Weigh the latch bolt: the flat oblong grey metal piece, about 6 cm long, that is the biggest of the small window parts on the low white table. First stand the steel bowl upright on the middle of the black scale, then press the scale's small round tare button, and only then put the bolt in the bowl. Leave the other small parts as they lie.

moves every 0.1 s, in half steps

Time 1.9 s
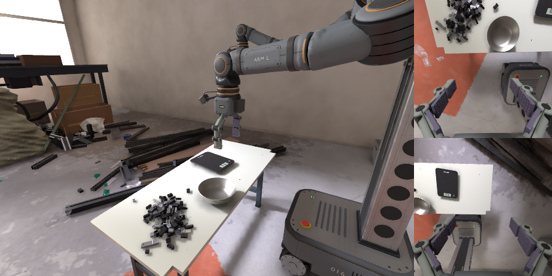C521 R551519565500600500556500583106e615490523 L514562395500600500556500583106e574492341

R502498500 L502496500500500500460
L497488505503498497460
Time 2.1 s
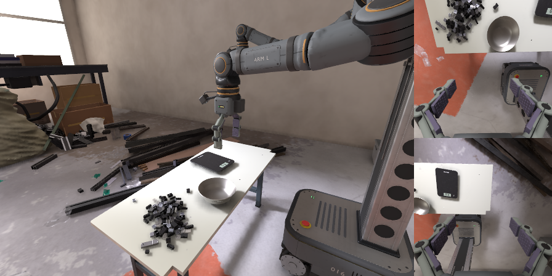C521 R551519565500600500556500583106e615490523 L514562395500600500556500583105e574492341

R502498500 L486476511511496494460
L476460520520492490460
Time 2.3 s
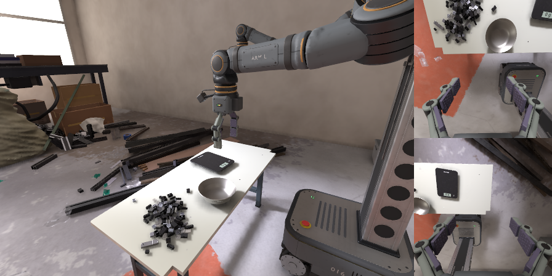C521 R551519565500600500556500583106e615490523 L512560396503600504554495584088e573492342

L465448528528490486460
L460440533533488483460
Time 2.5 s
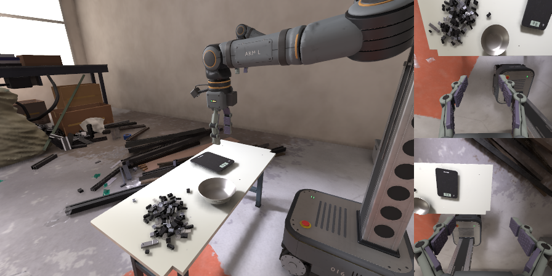C521 R551519565500600500556500583106e615490523 L508555398507599513551485585059e571490343

L456436534535486482468
L456434534535486482500
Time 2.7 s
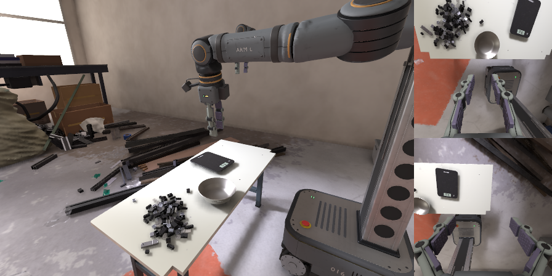C521 R551519565500600500556500583106e615490523 L504549401512596524546473585034e568491345

L456434536535486482500
L460442533531488483500
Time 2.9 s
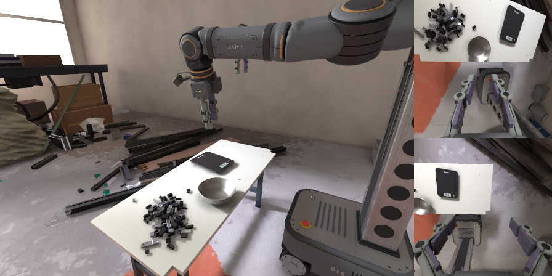C521 R551519565500600500556500583106e615490523 L500544404516592535541462583034e565492348

L467452527526490486500
L479468519517494492500
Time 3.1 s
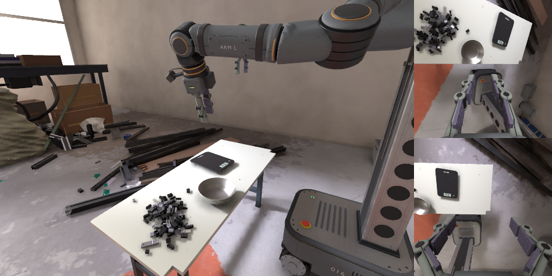C521 R551519565500600500556500583106e615490523 L497540407519589542536454581034e562493352

L492482510
hold
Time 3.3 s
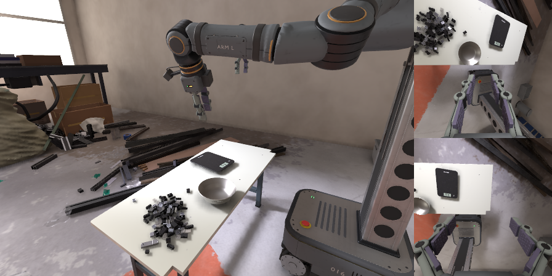C521 R551519565500600500556500583106e615490523 L496539408520587544536452580034e561494354

hold
hold
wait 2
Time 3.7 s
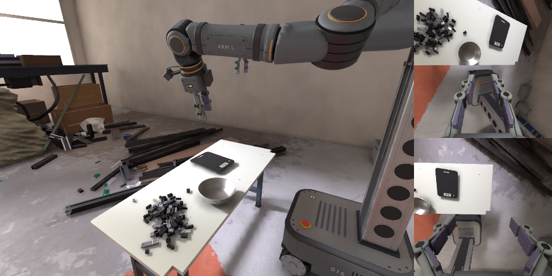C521 R551519565500600500556500583106e615490523 L496539408519588544536452580034e561493354

L504496499
L506496499
L506496499
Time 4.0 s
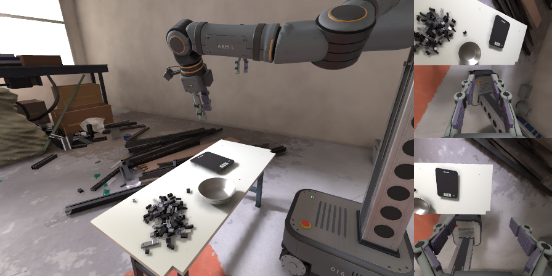C521 R551519565500600500556500583106e615490523 L496539408519588544536452580034e562493353

hold
L504496499
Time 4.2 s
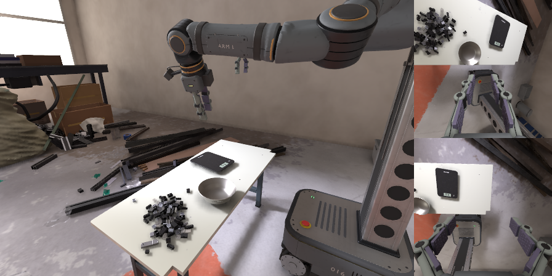C521 R551519565500600500556500583106e615490523 L496538407519588544536452580034e562493353

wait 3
R504502501 L504502499
R504510501e498510500 L504508499e497516507
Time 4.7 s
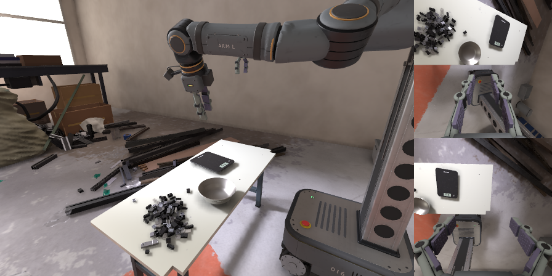C521 R551519565500600500556500583106e615490523 L496539407519588544536452580034e562493353

R504520501e498520500 L502518502e497528507
R502530500e498530500 L502528502e497538507
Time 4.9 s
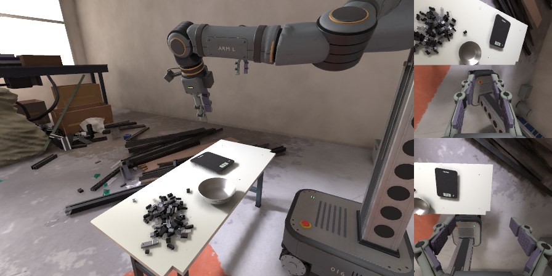C521 R551521565500600500556500583106e615492523 L497540407519588544536452580034e562495353

R502538500e498536500 L502536502e497544507
R502546500e498544500 L504546499e499550506
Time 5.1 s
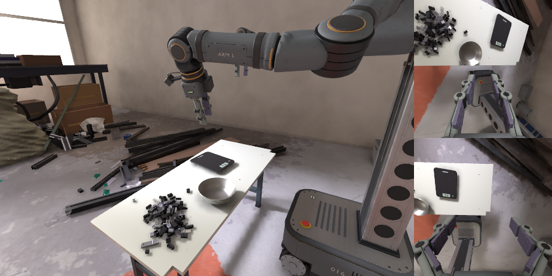C521 R551524565500600500556500583106e615495523 L496544407519588544536452580034e562498353

R504554499e500550500 L504554499e499556506
R504558499e500552500 L504558499e500560508
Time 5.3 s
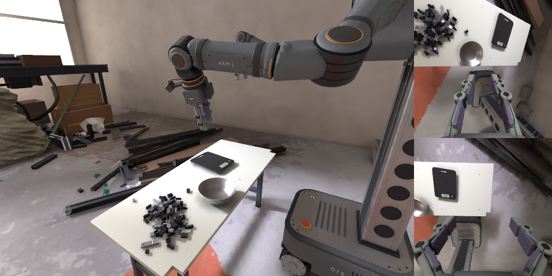C521 R551529565500600500556500583106e615500523 L497549407519588544536452580034e562503353

R502558500e500552500 L502556500e500558508
R502556502e500550500 L502554500e500558508
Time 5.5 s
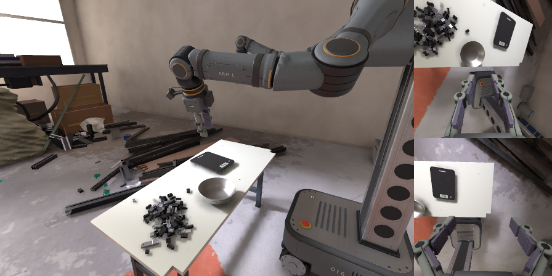C521 R551535565500600500556500583106e615504523 L497554407519588544536452580034e562508353

R502552500e498548500 L502550500e497556507
R504550499e498548500 L504548501e499556506
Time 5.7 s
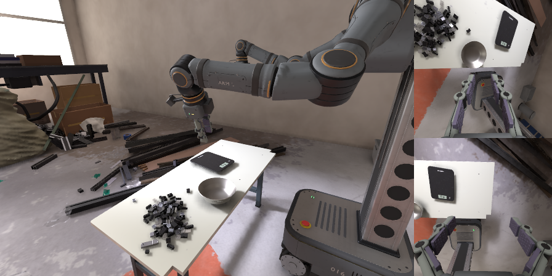C521 R551540565500600500556500583106e615509523 L496559407519588544536452580034e562513354

R504546499e498548500 L504544501e499554504
R504548499e498548502 L504546499e499554504
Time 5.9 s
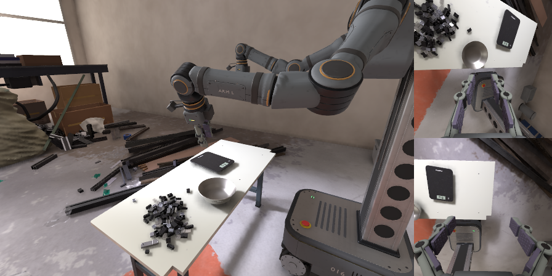C521 R551544565500600500556500583106e615514523 L497563407519588544536452580034e562517353

R502550502e498548502 L502548500e497554505
R502552502e498548500 L502552500e499556506
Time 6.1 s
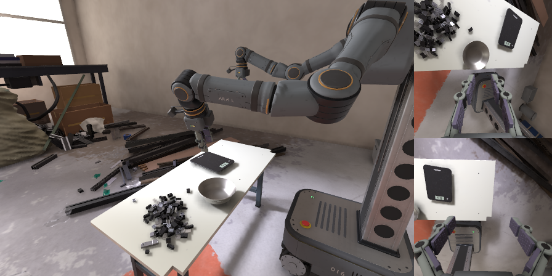C521 R551549565500600500556500583106e615518523 L497568407519588544536452580034e562522353

R502550502e498548500 L502550500e497556507
R504550499e500550500 L502550500e499556506
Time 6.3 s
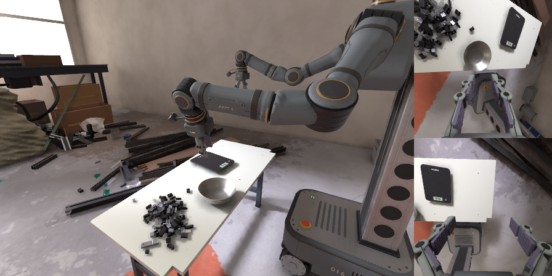C521 R551553565500600500556500583106e615523523 L496573407519588544536452580034e562526354

R504548499e498548500 L504548499e499554504
R502548500e498548500 L504546501e499554504
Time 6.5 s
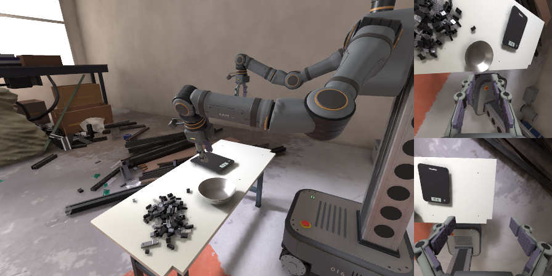C521 R551558565500600500556500583106e615528523 L496577407519588544536452580034e562531354

R502550500e498548500 L504548501e499554504
R502548500e498548500 L502546500e497554505
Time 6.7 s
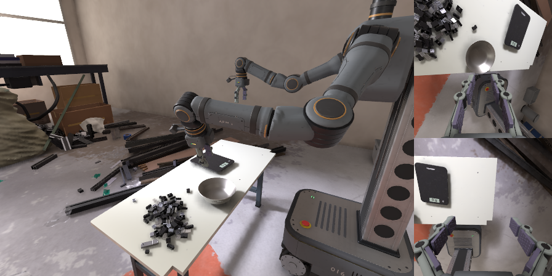C521 R551562565500600500556500583106e615532523 L497582407519588544536452580034e562536353

R502550500e498548500 L502548500e497554507
R502548500e498548500 L502546500e497554505
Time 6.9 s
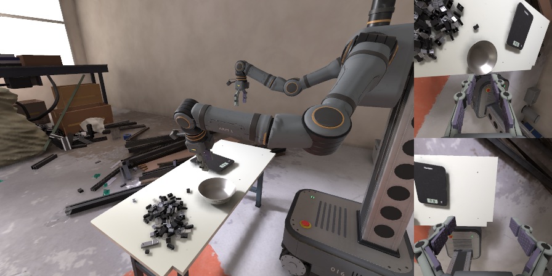C521 R551567565500600500556500583106e615537523 L497586407519588544536452580034e562540353

R502548500e498548500 L502548500e499554504
R502548500e498548500 L502548500e499554504
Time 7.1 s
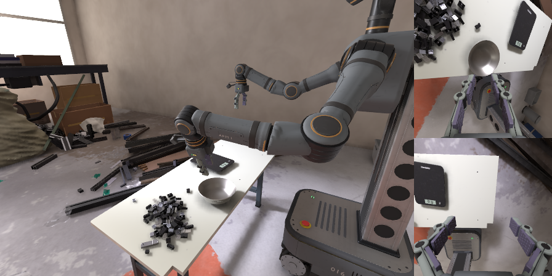C521 R551572565500600500556500583106e615541523 L497591407519588544536452580034e562545353

R502550502e500548500 L502548500e499554504
R502550502e500548500 L502548502e499554504
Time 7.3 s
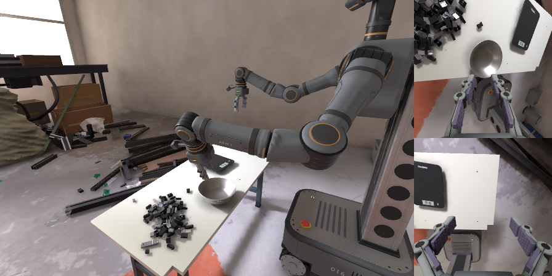C521 R551576565500600500556500583106e615546523 L496595407519588544536452580034e562549353

R504548501e500548502 L502546502e499554504
R504548499e500548500 L502548500e499554504
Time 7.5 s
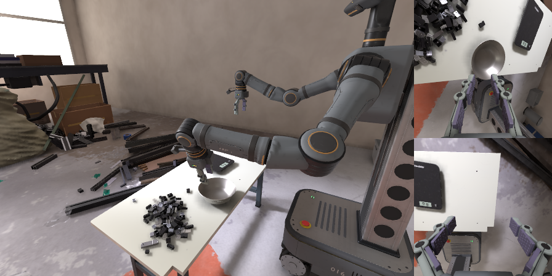C521 R551581565500600500556500583106e615550523 L496600407519588544536452580034e562554354

R502548500e500548500 L504548499e499552504
R502548500e498546500 L504546499e499552504
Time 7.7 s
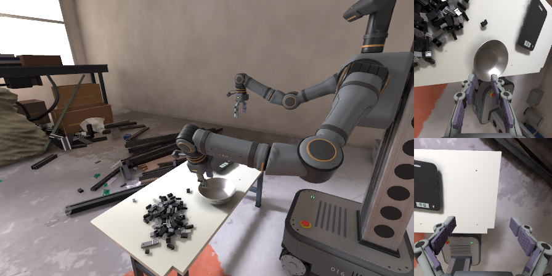C521 R551585565500600500556500583106e615555523 L497604407519588544536452580034e562558354

R502546500e498546500 L502544500e499552504
R502546500e498548500 L502546500e499552504
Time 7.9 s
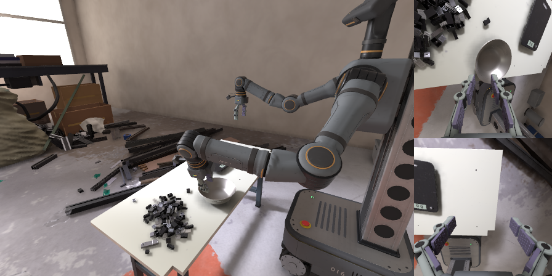C521 R551589565500600500556500583106e615559523 L497609407519588544536452580034e562562353

R502546500e498548500 L502546500e499554504
R502542500e498546502 L502542500e498552502
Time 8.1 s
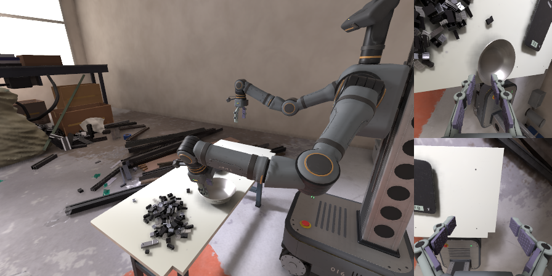C521 R551594565500600500556500583106e615563523 L497613407519588544536452580034e562567353

R502534500e497540503 L502532500e496544501
R502522500e498528502 L502520500e497532503
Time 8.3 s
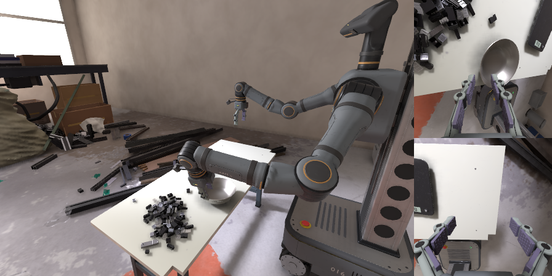C521 R551597565500600500556500583106e615568523 L497617407519588544536452580034e562571353

R502512502e498514502 L502512500e498520502
hold
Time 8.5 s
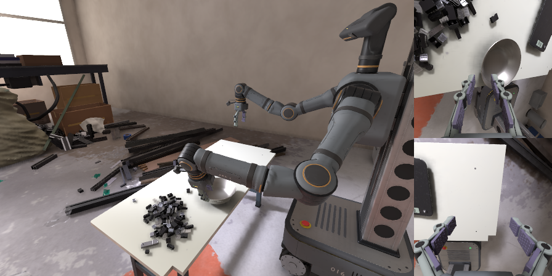C521 R551599565500600500556500583106e615569523 L497618407519588544536452580034e561573353

hold
R502500500
hold
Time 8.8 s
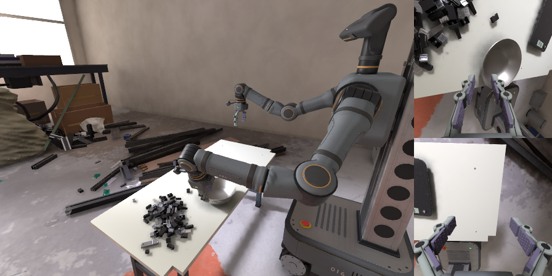C521 R551599565500600500556500583106e615570523 L497618407519588544536452580034e562573353

hold
L507518513
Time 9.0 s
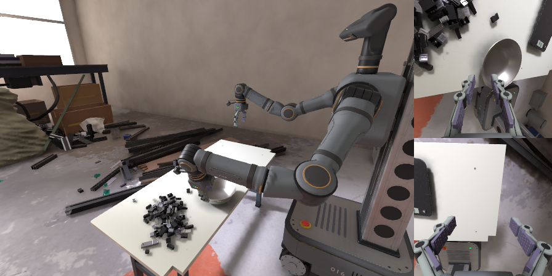C521 R551599565500600500556500583106e615570523 L497618407519588544536452580034e562573353

L511538522
L512550528500500498500
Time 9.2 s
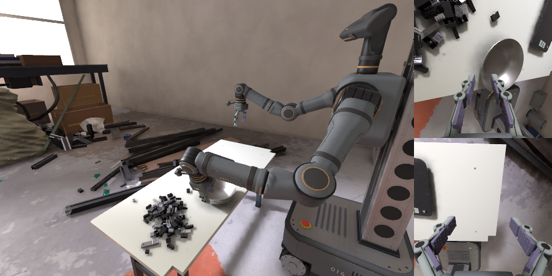C521 R551599565500600500556500583106e615570523 L497623410519588544536452580034e562575354

L512546526
L509538523
